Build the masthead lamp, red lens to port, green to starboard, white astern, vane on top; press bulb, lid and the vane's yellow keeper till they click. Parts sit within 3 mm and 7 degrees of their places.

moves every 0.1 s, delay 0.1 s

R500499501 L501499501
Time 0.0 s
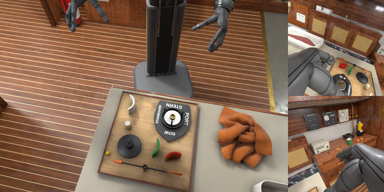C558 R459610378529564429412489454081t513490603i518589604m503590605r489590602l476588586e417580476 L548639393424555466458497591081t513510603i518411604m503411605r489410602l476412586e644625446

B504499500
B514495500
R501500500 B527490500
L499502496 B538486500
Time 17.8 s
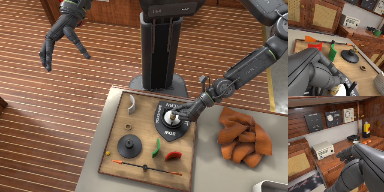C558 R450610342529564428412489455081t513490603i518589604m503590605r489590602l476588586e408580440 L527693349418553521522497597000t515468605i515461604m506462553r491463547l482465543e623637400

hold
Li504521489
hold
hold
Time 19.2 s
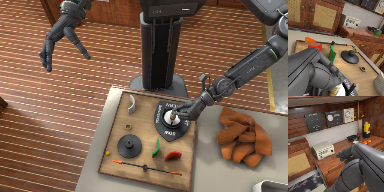C558 R450610342529564429412489455081t513490603i518589604m503590605r489590602l476588586e408580440 L527692349418554520522496597000t513466604i515457606m506463554r492465548l482466543e623636400

L500494499499498499500
L500483496499496496500
L498475490498492493500e496474492
L497476484498488489500e492469489
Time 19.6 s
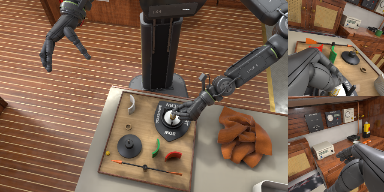C558 R450610342529564429412489455081t513490603i518589604m503590605r489590602l476588586e408580440 L527690348419555519520497598000t513466603i514457606m506463556r492465550l482466546e624634400

L496480480498484487500e485471486
L496486477498483485500m500500501
L495490477498482484500
L495493476499482484500
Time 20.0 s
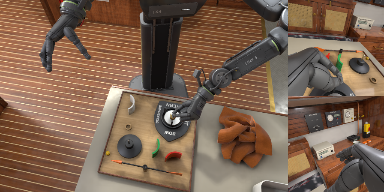C558 R450610342529564428412489455081t513490603i518589604m503590605r489590602l476588586e408580440 L526684342425566506505497600000t513466603i514457606m506463557r492465550l482466546e620625396

L495494476500482484500t500496499
L495495476501482484500
L495496476502482484500e457477484
L495498477502481484500
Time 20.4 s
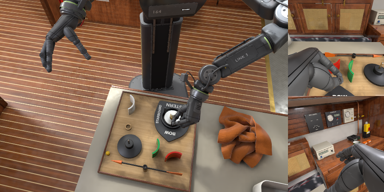C558 R450610342529564428411489455081t513490603i518589604m503590605r489590602l476588586e408580440 L524682333438578492484498599000t513466603i514457606m506463557r492465550l482466546e610617390

L495498476503481484500
L494498476504481484500e454497489
L494499475505482485500e454503491
L494500476506482486500e453507493
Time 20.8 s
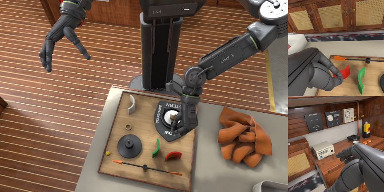C558 R450610342529564428411489455081t513490603i518589604m503590605r489590602l476588586e408580440 L523682324456588484463499593000t513466603i514457606m506463557r492465550l482466546e595612385

L494500475506482486500e450512495
L494501475507482486500e446519497
L495501480506485489500e454521499
L498501489504490493500
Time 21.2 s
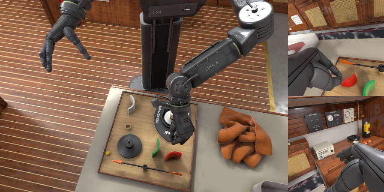C558 R450610342529564428411489455081t513490603i518589604m503590605r489590602l476588586e408580440 L522682315474595483445500583000t513466603i514457606m506463557r492465550l482466546e579616383

hold
hold
hold
hold
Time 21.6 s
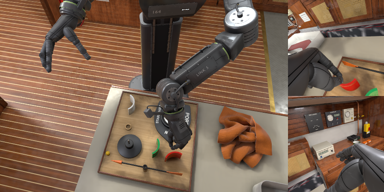C558 R450610342529564428412489455081t513490603i518589604m503590605r489590602l476588586e408580440 L521683312482597485438500578000t513466603i514457606m506463557r492465550l482466546e572619383

hold
Lt500502501i500496501m500501503
Lt499514503i500481503m499500519r500500501
Lt499533502i501466501m498484539r500500502l501500501
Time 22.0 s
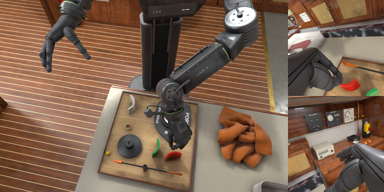C558 R450610342529564429412489455081t513490603i518589604m503590605r489590602l476588586e408580440 L521683312482597485438500578000t513466604i514456606m506463558r492465550l482466546e572619383

Lt500540499i504463499m499457543r500500503l501501502
Lt501533497i505471496m501448529l501501503
Lt501519496i505482496
Li503491497m501481500r500500502
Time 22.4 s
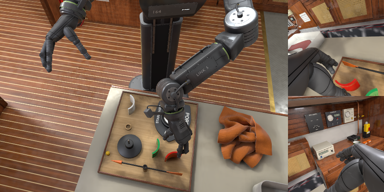C558 R450610342529564429412489455081t513490603i518589604m503590605r489590602l476588586e408580440 L521683312482597485438500578066t512503605i517419607m504429605r492465553l482467548e572619383

Lt500503499l500500501
Lm500498500
Lt500500501i500498499r500501501l500500501
hold
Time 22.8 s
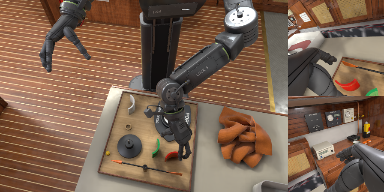C558 R450610342529564429412489455081t513490603i518589604m503590605r489590602l476588586e408580440 L521683312482597485438500578081t513511603i520413605m505411605r492465555l482468549e572619383

Li500497499
L501500501t500496501i500502500m500503500
L500503501t500491502i500508500m500509500
L499506500t500487501i500511500m500512500e497511501
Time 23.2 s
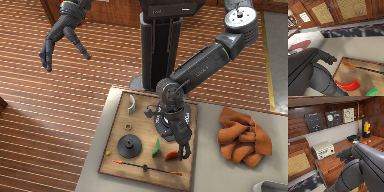C558 R450610342529564429412489455081t513490603i518589604m503590605r489590602l476588586e408580440 L521683312482597485438500578081t513510603i520414605m505411605r492466555l482468550e572619383

L499509500t500489501m500512500e495513500
L499510499i500508499m500512500e496515501
L499510499i500511500m500512500e495515501
L499511500t500497498i500512500m500512500e495515501
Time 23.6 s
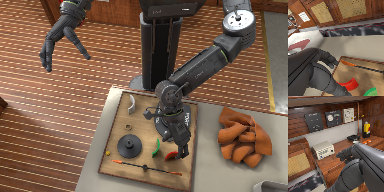C558 R450610342529564429412489455081t513490603i518589604m503590605r489590602l476588586e408580440 L521685311482597485438500578059t513496606i520426605m505425605r492466555l482468550e571622383

L499511500t500493499i500512500m500512500e496516502
L500511500t500490500i500512500m500512500e496516502
L499511499t500489500i500505500m500505500e495515503
L500512499t500489500i500505500m500505500e495514503
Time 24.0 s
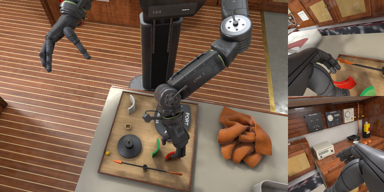C558 R450610342529564428412489455081t513490603i518589604m503590605r489590602l476588586e408580440 L520689311482597485438500578038t513491605i520440605m505440605r492466555l482468550e570627384

L499511500t500489500e495515503
L499511500t500498499i500504499m500504499e496515504
L499509500t500493498i500505498m500506498r500500498l500499499e496514504
L500509500t500497500i501500500m500501500r499500500l500499500e496513504
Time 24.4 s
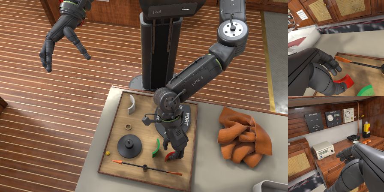C558 R450610342529564429412489455081t513490603i518589604m503590605r489590602l476588586e408580440 L520693310482597485438500578021t513479605i520445605m505445605r492466555l482468550e569632384

L501508501500500501500t500494499i500501500m500501500r500500499e497511502
L501507501t501490498i499503500m500503499r500499498l500500498e497510502
L501506501t500501500i500499500m500499500r500500501l500501500e497510502
L501505501t499503501m500498501e498510503
